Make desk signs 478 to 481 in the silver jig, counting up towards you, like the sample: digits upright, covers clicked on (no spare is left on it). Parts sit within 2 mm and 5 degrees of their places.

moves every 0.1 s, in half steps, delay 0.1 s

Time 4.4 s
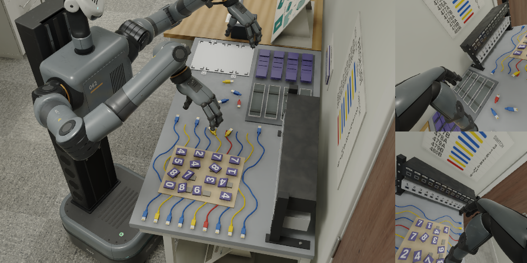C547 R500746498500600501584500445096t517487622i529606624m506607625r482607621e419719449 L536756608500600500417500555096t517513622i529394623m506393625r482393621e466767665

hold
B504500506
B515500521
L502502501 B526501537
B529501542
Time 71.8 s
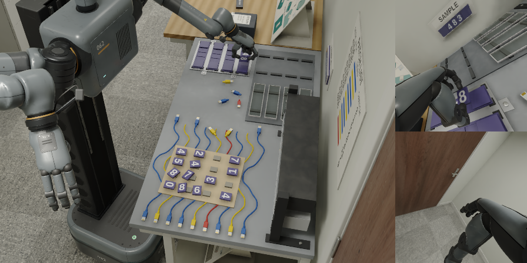C547 R424703402500600500531500405096t517487622i529606623m506607625r482607621e339676465 L546815653499600499400499503019t517478608i526431609m506456564r487458557e441731669

L502528510
L499518502
hold
hold
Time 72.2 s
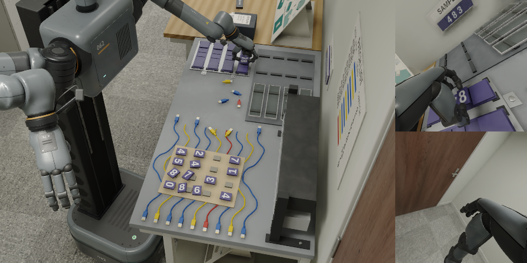C547 R424703402500600500531500405096t517487622i529606623m506607625r482607621e339676465 L547819654499600500400499502019t517478608i526431609m506456564r487458557e442733668

hold
L500500500506500505500
L500502500512498508500
L501506498508500506500
L501508498503500504500
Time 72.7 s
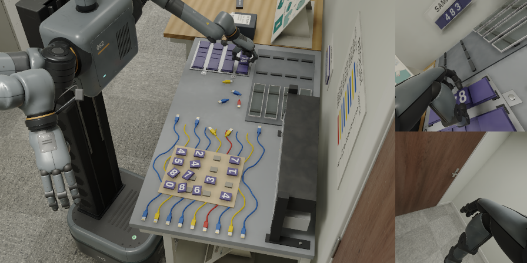C547 R424703402500600500531500405096t517487622i529606623m506607625r482607621e339676465 L547819655496600504400496501019t517478608i526431609m506456564r487458557e443734668

L500506500
L498506499
L500506500
L501506498
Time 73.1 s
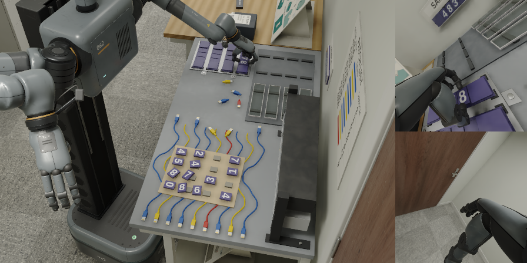C547 R424703402500600500531500405096t517487622i529606623m506607625r482607621e339676465 L546821654495600506400495501019t517478608i526431609m506456564r487458557e444735668

hold
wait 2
L500500500t501495498i500505498m500500499r500499499
Lt500498500i500502500r500499500
L500498500t500501500i500499500m500500501r500501500
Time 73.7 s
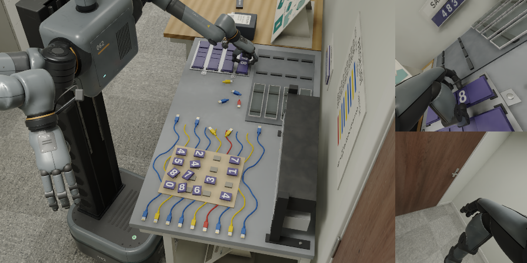C547 R424703402500600500531500405096t517487622i529606623m506607625r482607621e339676465 L547821654495600505400495501019t517478608i526431609m506455564r486457557e444735667

L500494500t500502500m500500501r500501501
L499484497t500502500i500498500
L497472488t500502500i500497500m500500502r500500502
L494464462m500501505r500501505
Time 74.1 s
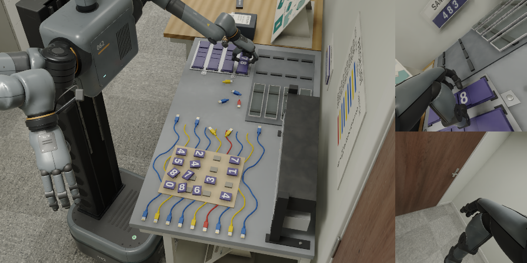C547 R424703402500600500531500405096t517487622i529606623m506607625r482607621e339676465 L546819653495600505400495501021t516480608i526429609m506456565r487458557e444734668

L492460432t501500500m500500506r500501505
L487470405500502500500m500500506r500501506
L483480386498502499500m500500505
L482488379r500500503e507538481
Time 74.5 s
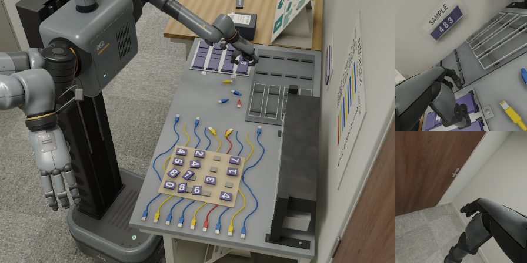C547 R424703402500600500531500405096t517487622i529606623m506607625r482607621e339676465 L544811636495600505400495502023t517481608i526427609m506456572r487460564e442735667

L483494377498502499500m500500502r500500502e517542477
L483498372e523548471
L482500374498502499500e526552464
L482502374e529554456
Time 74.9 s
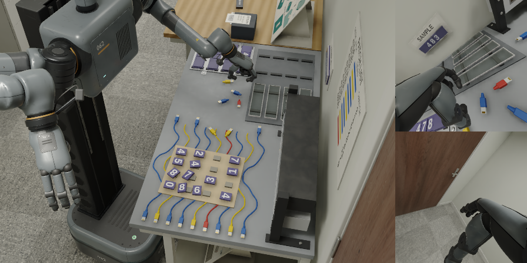C547 R424703402500600500531500405096t517487622i529606623m506607625r482607621e339676465 L539810605496600504400496503022t517481608i526427609m506456575r487460567e446748660

L482502374498502499500e535554450
L482500374e537554445
L480500373498502499500e539554436
L480500373
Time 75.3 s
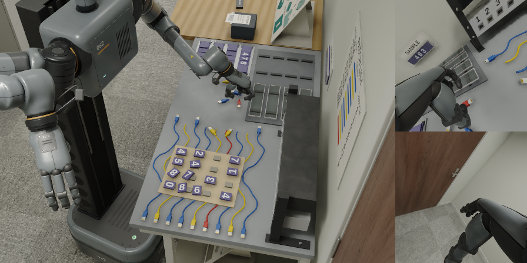C547 R424703402500600500531500405096t517487622i529606623m506607625r482607621e339676465 L535810581497600504400497504022t517481608i526427609m506456575r487460567e452757651

L482500374498502499500
L482500374
L482500374498502499500
L480500373496502498500e534528408
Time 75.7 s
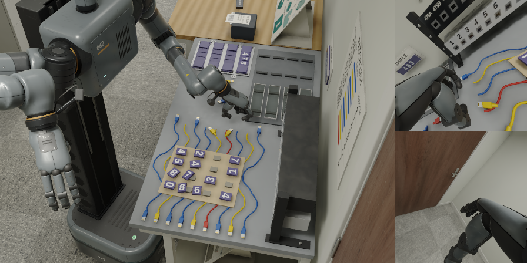C547 R424703402500600500531500405096t517487622i529606623m506607625r482607621e339676465 L531810549498600503400498505022t517481608i526427609m506456575r487460567e462770628

L479500375e534520408
L481500376498502499500
L482500374
L480500373498502499500e523498398
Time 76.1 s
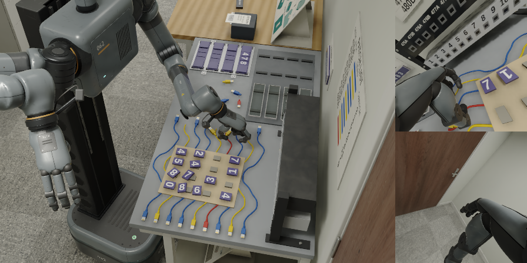C547 R424703402500600500531500405096t517487622i529606623m506607625r482607621e339676465 L527810521499600502400499506022t517481608i526427609m506456575r487460567e469774605

L479500375496502498500e544480410
L481498376e569462415
L485498382496502500500e560456414
L486502394e526464411
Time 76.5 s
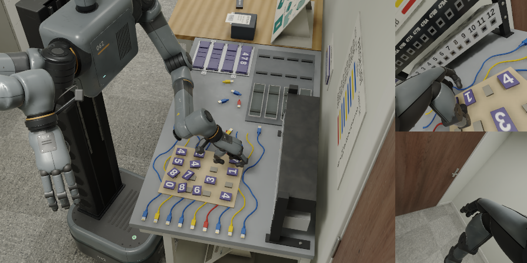C547 R424703402500600500531500405096t517487622i529606623m506607625r482607621e339676465 L522810494500600501400499508022t517481608i526427609m506456575r487460567e480767585

L485504405e501472414
L487510423498502499500e491476430
L490518442e491478445
L495522464e500482467
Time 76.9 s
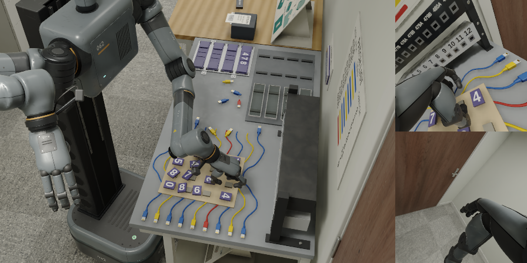C547 R424703402500600500531500405096t517487622i529606623m506607625r482607621e339676465 L520813476500600501400500508022t517481608i526427609m506456575r487460567e480760568

L499522484e509488486
L500516496e508494497
hold
hold
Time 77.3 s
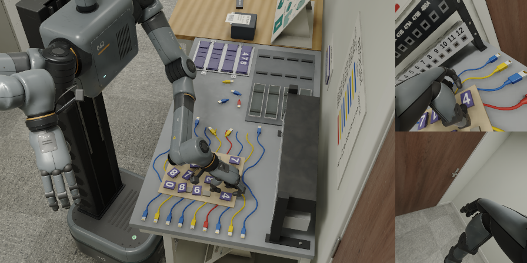C547 R424703402500600500531500405096t517487622i529606623m506607625r482607621e339676465 L519816474500600500400500509022t517481608i526427609m506456575r487460567e481759566

hold
hold
hold
L499510502
L499520502498500499500
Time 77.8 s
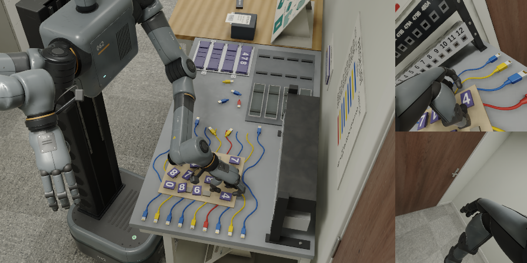C547 R424703402500600500531500405096t517487622i529606623m506607625r482607621e339676465 L519816474500600500400500509022t517481608i526427609m506456575r487460567e481759566

L497520501
L498516499
hold
L500502500
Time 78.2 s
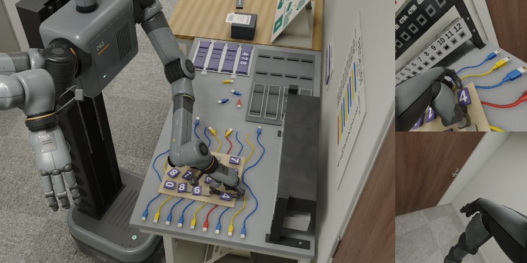C547 R424703402500600500531500405096t517487622i529606623m506607625r482607621e339676465 L519820474500600499400500508022t517481608i526427609m506456575r487460567e480759566

hold
hold
L500502500t500495500i499505500
L500502500502500501500e509492500
Lt500497500i500502500
